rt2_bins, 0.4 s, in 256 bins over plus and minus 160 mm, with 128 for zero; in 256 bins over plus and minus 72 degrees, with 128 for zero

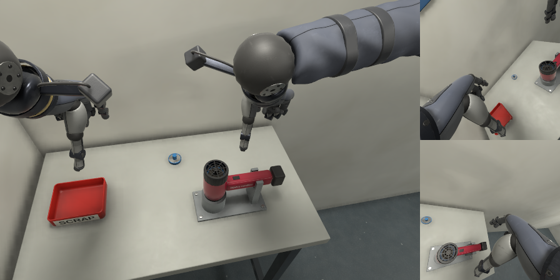R 515 -129 288, -1 0 -100, 54 -84 -1, 96, tips 15 -12 123, 23 106 124, 6 106 125, -10 40 66, -21 39 60. L 619 150 317, 0 0 -100, -78 63 0, 72, tips 15 12 123, 15 -105 124, 6 -43 74, -10 -40 66, -21 -39 60. Base. Camera 248 171 658, 55 -40 -73, -56 -83 4

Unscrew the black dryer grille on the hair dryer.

0 144 170 76 128 127 71 0 128 128 128 128 128 128 128 128 128 128 128 128 128 128 128 128 128 128 128 128 128 64 128 128 128 128 128 128 128 128 128 128 128 128 128 128 128 128 128 128
